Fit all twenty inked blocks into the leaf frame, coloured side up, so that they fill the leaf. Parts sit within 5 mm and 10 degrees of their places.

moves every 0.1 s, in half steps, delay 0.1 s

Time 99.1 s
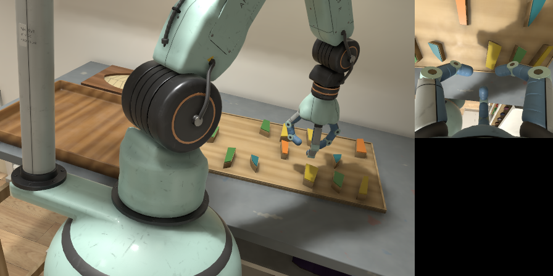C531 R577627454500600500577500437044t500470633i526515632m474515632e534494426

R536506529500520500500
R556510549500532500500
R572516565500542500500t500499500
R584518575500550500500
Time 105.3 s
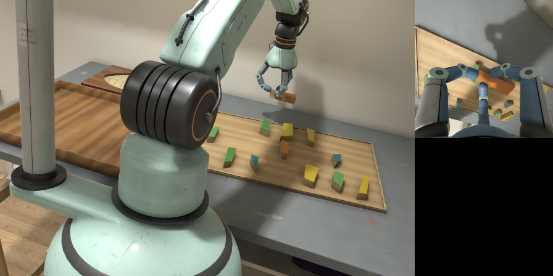C531 R561625532498600498598501482023t500481632i518509633m482509632e529524463

R381500549501424503500
R382500547502424504500i492498495
R381500549502422504500
R384500548502424504500i493498496m508499496
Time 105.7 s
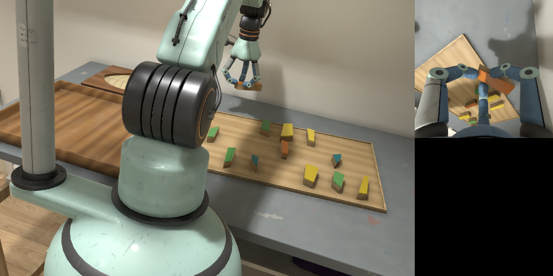C531 R535624543498600497592503539023t500481632i517509633m482509633e517526468

R393500542502432504500
R406500537502440504500
R429500529501454503500
R452500520501468503500
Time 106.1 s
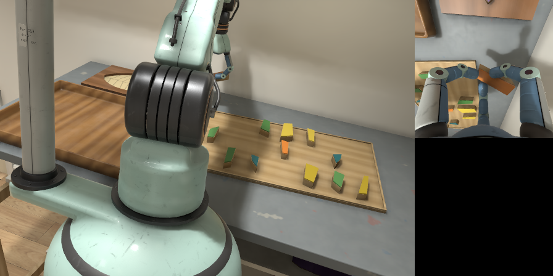C531 R515624551497600497566505575023t500481632i518509633m482509633e508531472

R473500511501482503500
R489500505
R496500502502498501500
hold
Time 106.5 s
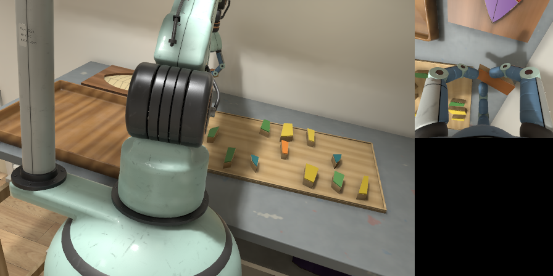C531 R511625553496600497559505580023t500481632i518509633m482509633e506533473

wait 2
Rm508500496 B500501500
B500505500
B500510500
Ri492498496 B500515500
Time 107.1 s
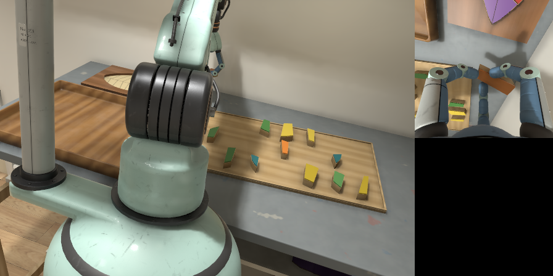C531 R511624553496600497559505580023t500481632i518509633m483509633e504532474

R497500501 B501519499
Rt500500501 B501523499
B501527499
B501530500
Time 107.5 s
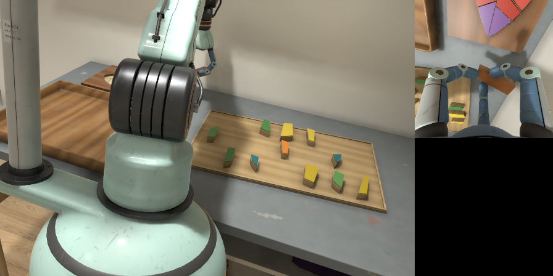C531 R503624556496600497559505580023t500481632i518509633m483509633e495532478

Rt500500499 B501533500
B501535499
B501537499
B501537499
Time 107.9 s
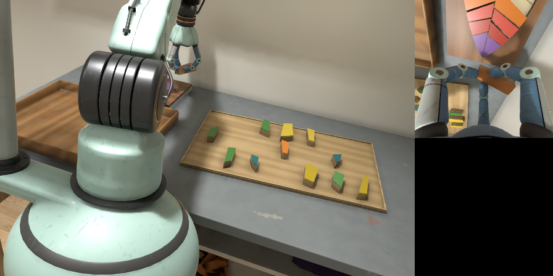C531 R489624562496600497560505580023t500481632i518509633m483509633e482532483

B501538499
Rm508499496 B501537499
B501535499
Rt500500501 B501533499
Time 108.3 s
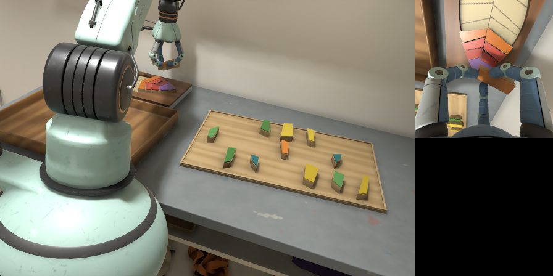C531 R475625568496600497560505580023t500481632i518509633m483509633e467532489

B501530500
Rt500502499i493497497m506497497 B501527500
B500524499
Rt500502498 B500519499
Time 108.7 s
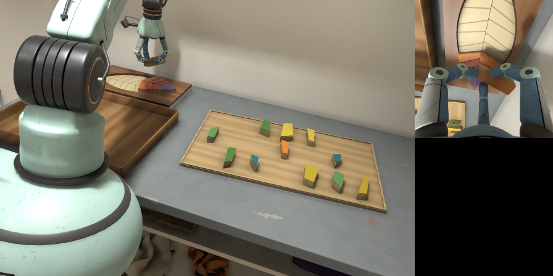C531 R463625573496600497560505580023t500481632i518509633m483509633e456532494

B500515500
B501510500
Ri493498496m507499497 B500505500
hold
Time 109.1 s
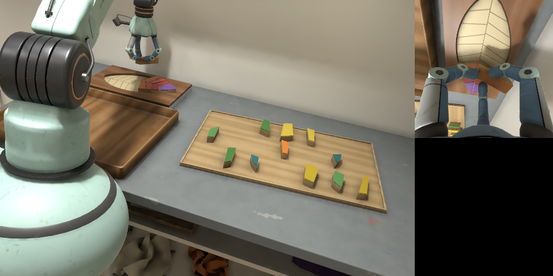C531 R458624575496600497560505580022t500482631i517508633m482508633e452532495

Rt500501500
hold
Rm507500496
hold
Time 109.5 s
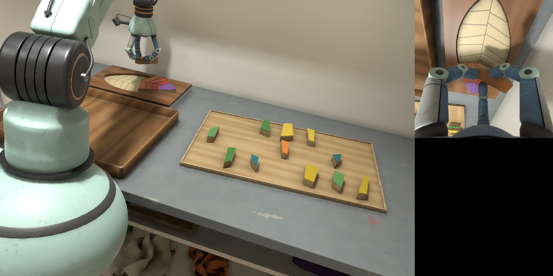C531 R458624575496600497560505580022t500482631i517508633m482508633e452532495

hold
R500502500
R500512500504498498500
R498522499509494494500
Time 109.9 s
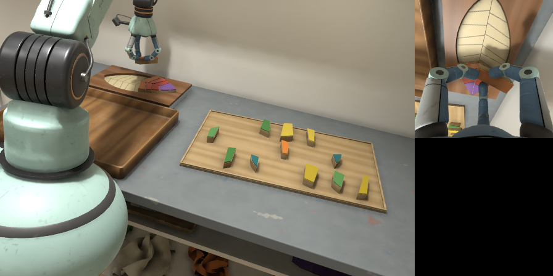C531 R458625575496600497560505580022t500482631i517508633m483509633e452532495

R495530497510492492500
R495536497511492491500
R498534499510494492500
R498526499508496496500
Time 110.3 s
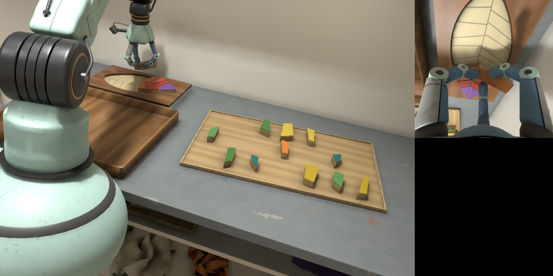C531 R457632574501600505555495583022t500482631i517508633m483509633e450530494

R498518499505498496500
R500510500
R500508500t500500501
R500506500i492499495m507500496
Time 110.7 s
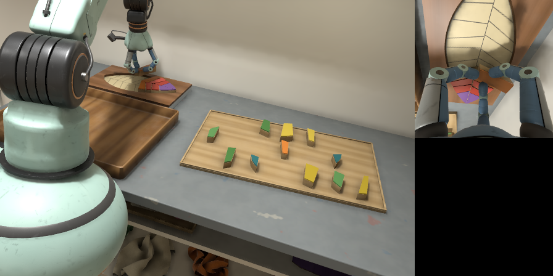C531 R457635574503600508554492584022t500482631i517508633m483509633e450530494

R500504500
hold
Rt500500499
hold
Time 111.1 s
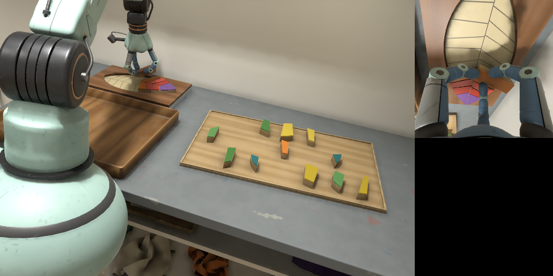C531 R457636574503600508554492584022t500482632i517508632m482509632e450530495

R500502500
R503512499501504506500
R503522499502508511500
R505518496500506510500
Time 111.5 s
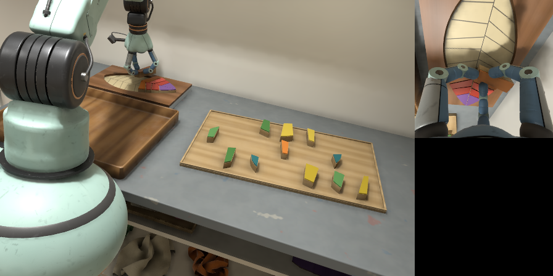C531 R457638574501600508556493583022t500481632i517508632m482509632e451531495

R503510495497502505500m508499496
R502506497495500504500
R500506500494500505500
R502506501494500505500t500500501
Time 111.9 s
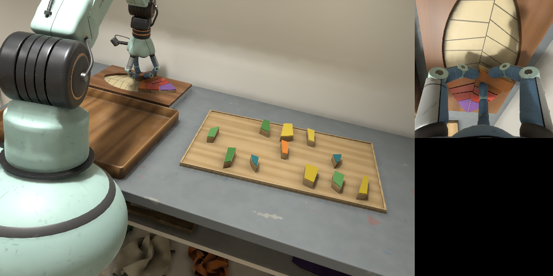C531 R458640573497600506558497582022t500481632i517508632m482509632e452534496

R502506501495500504500
R502504501498500503500t500502499i494498497m506498497
R502504501498500503500
R502504501
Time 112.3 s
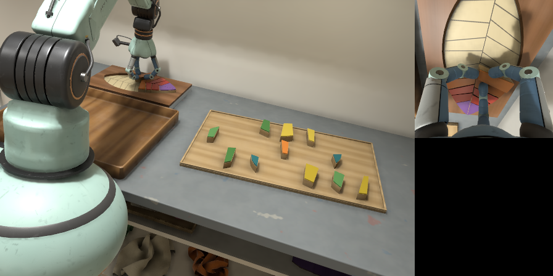C531 R458641574493600503558502582022t500482632i517508632m482509633e453537497

hold
hold
Rt500501499
Ri495499498m505499498
Rt500501500i498500499m502500499
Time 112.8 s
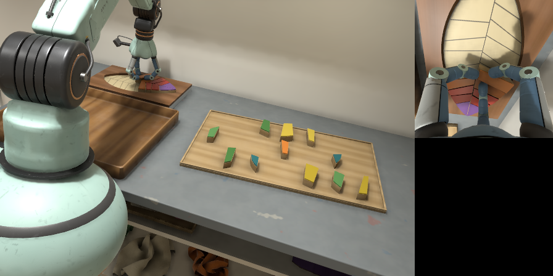C531 R458642574493600502558502582022t500482631i517508632m482508632e453537497

Rt500499500i501501500m499501500
Rt500496500i503502500m497502500
Rt500495500i504502500m496502500
Ri503502500m497502500
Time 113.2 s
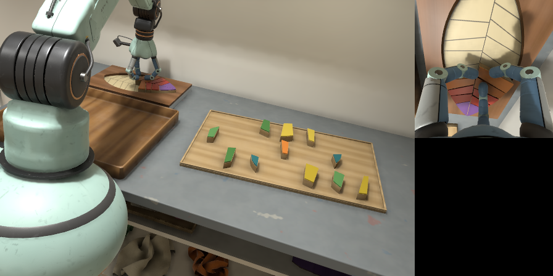C531 R458642574493600502558502582027t500479631i520509632m480510632e453537497

Rt500497501i502502500
Rm500501500
Rm500501500
Ri500501500
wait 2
R500486500t500495500i504503500m495503500
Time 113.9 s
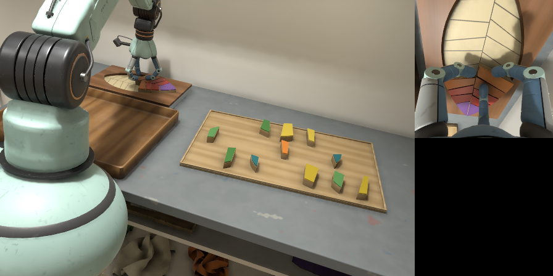C531 R458642574493600502558502582032t500476632i521512633m479512633e453537497

R504472498
R518464488497504501500
R535462473497508501500i502501500
R560470456498512499500
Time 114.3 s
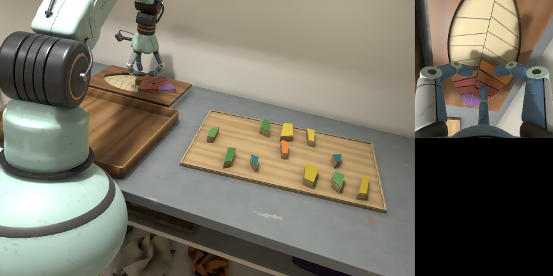C531 R462635571493600501560503580042t500471632i525514633m474514633e455531494

R580480441498516499500
R593490433498520499500
R601496429497522498500
R602500427497520498500
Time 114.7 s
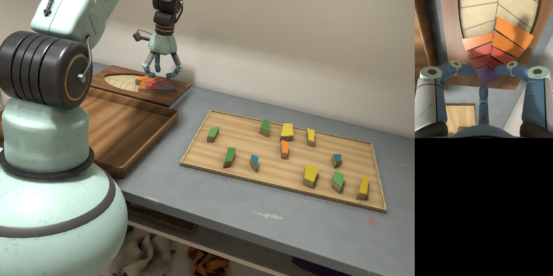C531 R481632557494600501571503571043t500471632i526515633m474515633e464522487

R603500425497520498500
R603500425497522498500
R603500425497522498500
R604502424498522499500
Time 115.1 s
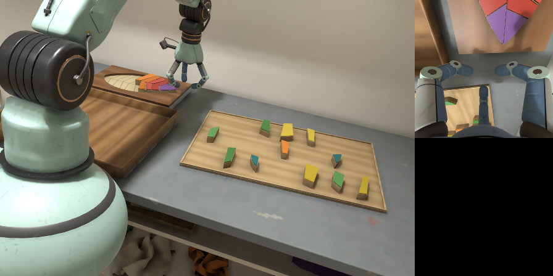C531 R503632541495600501581504558043t500471632i526515633m474515633e474517479

R602500427498520499500
R601500424497520498500
R600500426498522496500
R601500424498522496500
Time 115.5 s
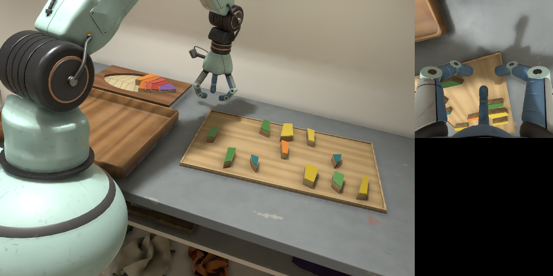C531 R525632524496600501589503545043t500471632i526515633m474515633e485515472

R601500424497520498500
R602502427497520498500
R603502425498522496500
R604500424499522497500
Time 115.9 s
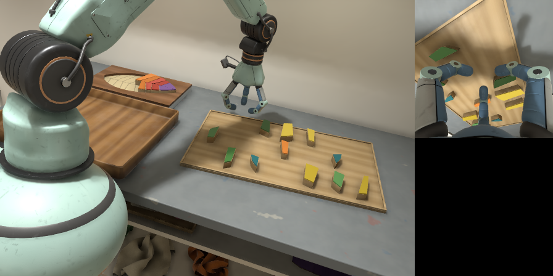C531 R547632508498600500595502530043t500471632i526515633m474515633e495517465

R600502426499520497500
R591520432498520496500
R579538443498516496500
R560538456498512499500
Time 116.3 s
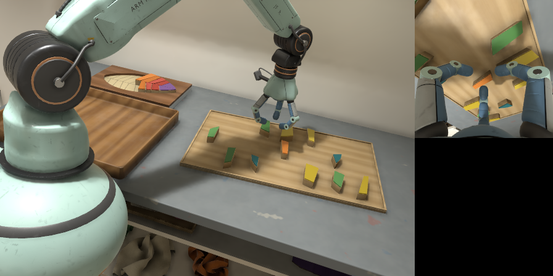C531 R567636494499600499599501516043t500471632i526515633m474515633e506524458

R543528469498508499500
R523520484499506497500
R509518494
R501514498
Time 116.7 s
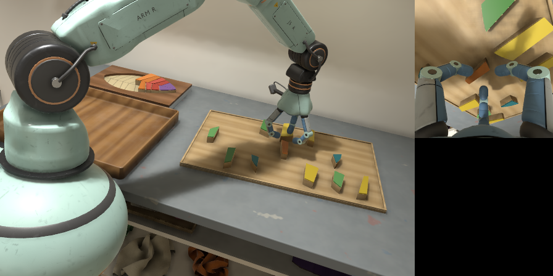C531 R573642489499600499599501511043t500471632i526515633m474515633e511529457

R500510500
R500504500
hold
hold
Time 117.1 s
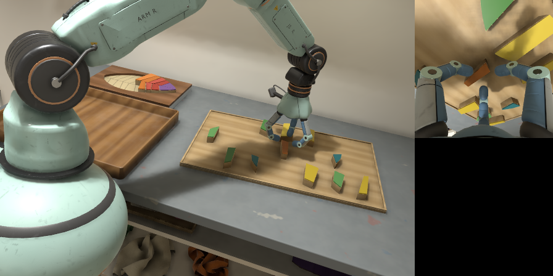C531 R573643489500600499599500511043t500471632i526515633m474515633e511530457

R500510500t500506500i496498500m505498500
R499520502
R499520502t500505500i496498500
R500514500t500503500i496497500m504497500
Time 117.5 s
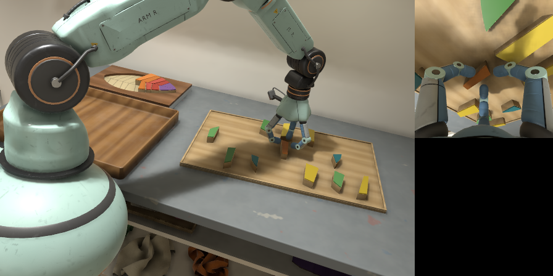C531 R573646489500600499599501511034t500476632i522513633m478513633e511531458

Rt500502500i496497500m504497500
Rt500502500i496498500m504497500
Rt500503500i495498500m505498500
Rt500503500i495498500m505498500
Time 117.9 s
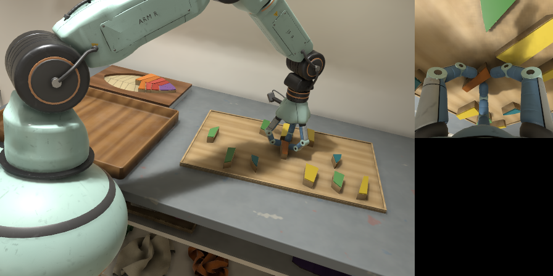C531 R573647489500600499599500511025t500479633i518510633m483510633e512532458

Rt500504500i496497500m505498500
Rt500501500i500499500m504497500
Rt500501499i498499498m502498498
Rt500503497i495497496m504496496
hold
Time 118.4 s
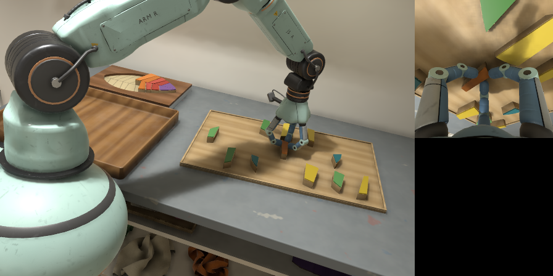C531 R573647489500600499599500511020t500480633i515509633m486509633e512532458

Rt500502498i497498498m502497497
Ri498498499
R500492500t500503498m502497498
R500482500
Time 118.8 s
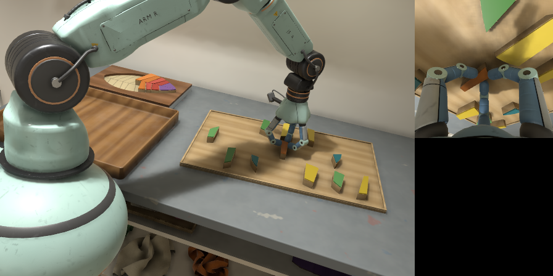C531 R573647489500600499599500511020t500479632i514508632m486509632e512531458

R498470499
R496462502
R482462512
R464466524
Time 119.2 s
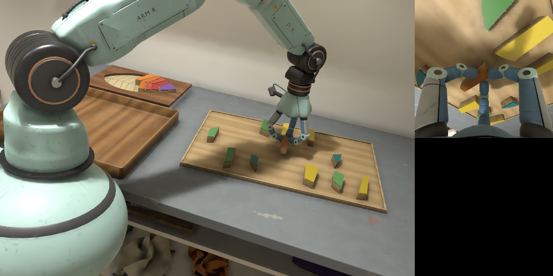C531 R572640490500600499599500511020t500479632i514508632m486509632e509526457

R440454541500498500500
R419446554500496500500
R405462563499496502500
R399486569499496502500t500504498m502496498
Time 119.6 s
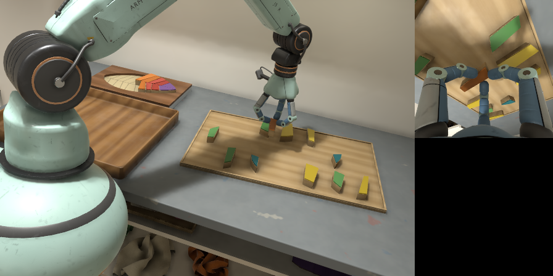C531 R558630499500600499599500513020t500479632i514508632m486509632e498516461

R399500569499494502500i498498499
R395500571i498497499
R396500569502496501500
R396500569502494501500t500505497
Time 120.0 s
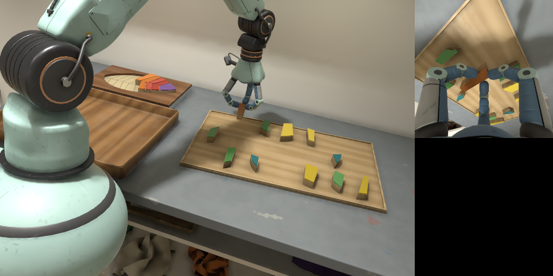C531 R536630514500600498599500517020t500479632i514508632m486509632e487512468

R396500569501494503500m503495497
R399500569499496502500
R399500569500496500500
R397500568502496501500t500503498i499499499m501496498
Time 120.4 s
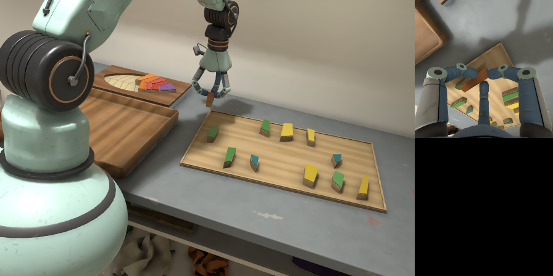C531 R513630529500600498598500520019t500479632i514507632m486509632e476512475

R397500568502494501500
R396500569t500504497
R396500569501496503500t500504498i500499500
R397500568501494503500
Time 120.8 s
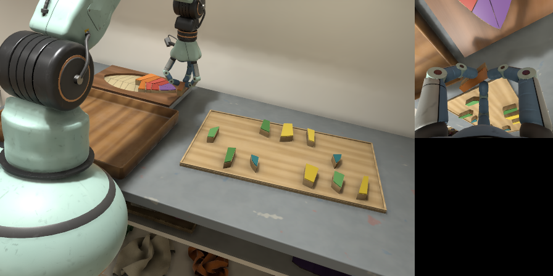C531 R491630544501600499597500524020t500479632i514508632m485508632e465515481

R396500569500494500500
R399502569500496500500
R406506562502496501500
R420510552502496501500m503496498
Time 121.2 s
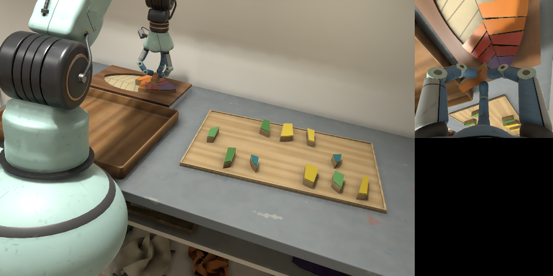C531 R469630559501600498596500527020t500479632i514507632m485508632e455521489

R441516539
R459520528
R477520516502498501500
R490518508
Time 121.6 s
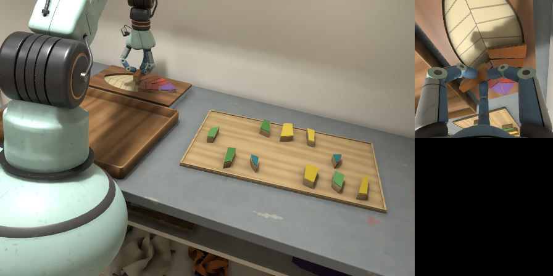C531 R457634566501600498596500529020t500479632i514507632m485508632e450527493

R499514502
R500510500
hold
hold
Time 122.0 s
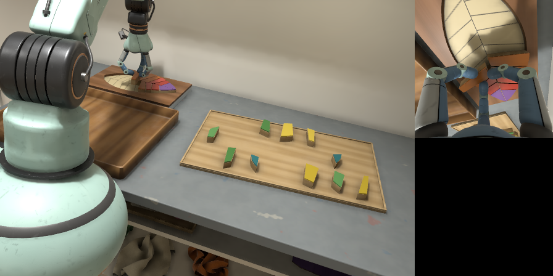C531 R457636567500600499596500529020t500479632i514507632m485508632e450529494

hold
R500504500504492501500
R499510502510486500500
R499514502510490500500
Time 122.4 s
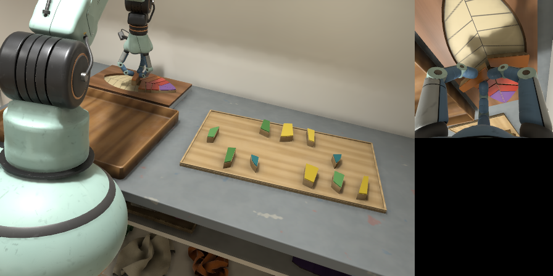C531 R457637567500600502594499534020t500479632i514507632m485508632e450527493

R502516501
R507512505
R507508507503500499500
R505506506504500501500i499500500
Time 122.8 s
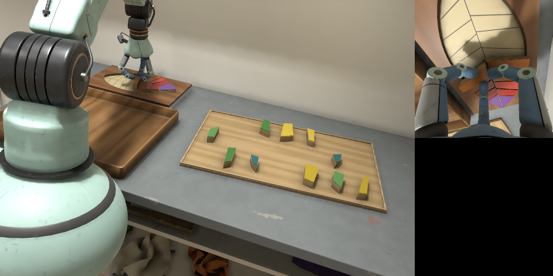C531 R458640568500600505593498536020t500479632i514507632m485508632e451528494

R503508499507500500500
R499506497510500500500t500503498i500501500m502497498
R499504497510500500500
R499502497512500501500
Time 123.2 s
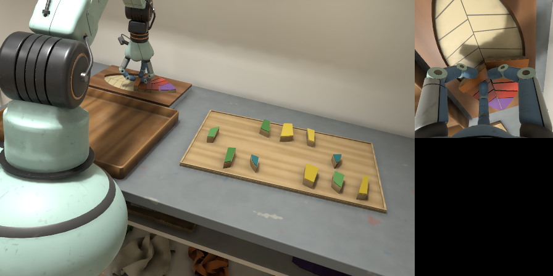C531 R458641568500599512593496536020t500480632i514508632m485509633e451526492

R499502497510500500500t500502499i499499499m502498498
R499502497506500499500
hold
hold
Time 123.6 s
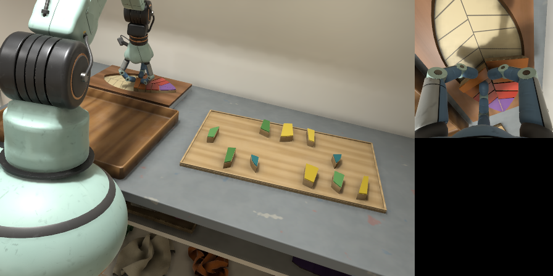C531 R458642568500599516593494535020t500480632i514508632m485509632e451524491

Ri499500499
Rt500501500i499500500m501499500
Rt500499500i501501500m499501500
Rt500496500i503502500m497502500
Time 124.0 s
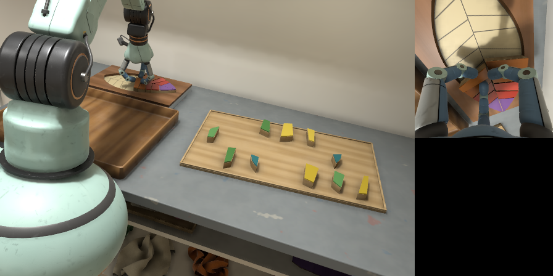C531 R458642568500599516593494535020t500480632i514508632m485509633e451524491

Ri504502500m496502500
Rt500498500i505503500m496502500
hold
Ri502501501
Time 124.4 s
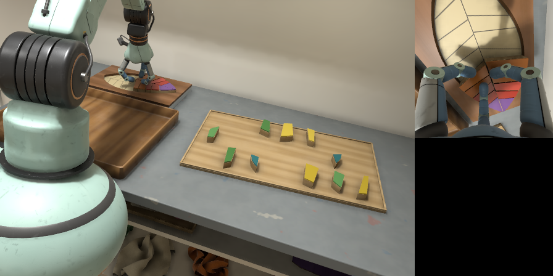C531 R458642568500599516593494535029t500476632i519511632m481511632e451524491

hold
hold
R500486500t500495500i505503500m495503500
R504472498
R516464487500498500500
